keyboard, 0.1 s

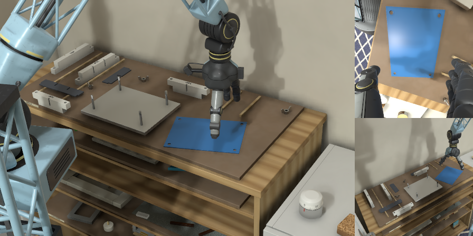R 68 918 1440, -1 100 1, 24 0 97, 152, tips 0 -95 174, 30 98 174, 0 98 174, -30 98 174. Camera 1010, -3 54 84, 100 6 0

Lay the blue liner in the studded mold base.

-
